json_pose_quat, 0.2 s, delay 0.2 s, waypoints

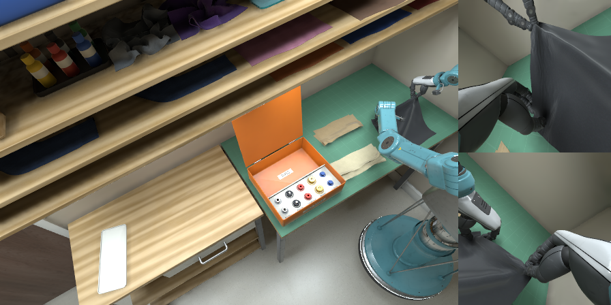R 591 -142 128, 0 0 -100, 97 22 0, 0, tips 14 36 124, 22 45 124, 6 47 125. L 586 6 15, 1 -1 -100, -80 60 -1, 20, tips 15 -29 124, 21 -66 126, 4 -63 125. Base. Camera -129 823 1178, 56 0 -83, -24 -96 -16
{"right": {"position": [0.591, -0.142, 0.128], "rotation": [0.002, 0.624, 0.782, 0.000], "gripper": 0.000, "thumb": [0.014, 0.036, 0.124], "index": [0.022, 0.045, 0.124], "middle": [0.006, 0.047, 0.125]}, "left": {"position": [0.586, 0.006, 0.015], "rotation": [0.002, -0.446, 0.895, -0.004], "gripper": 0.020, "thumb": [0.015, -0.029, 0.124], "index": [0.021, -0.066, 0.126], "middle": [0.004, -0.063, 0.125]}, "base": [0.000, 0.000, 0.000]}

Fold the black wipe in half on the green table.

{"right": {"rotation": [0.001, 0.628, 0.778, 0.000], "thumb": [0.017, 0.060, 0.115], "index": [0.019, 0.032, 0.117], "middle": [0.005, 0.040, 0.121]}, "left": {"position": [0.579, 0.012, 0.010], "rotation": [0.001, -0.446, 0.895, -0.002], "gripper": 0.007, "thumb": [0.015, -0.035, 0.124], "index": [0.021, -0.056, 0.125], "middle": [0.004, -0.055, 0.125]}}
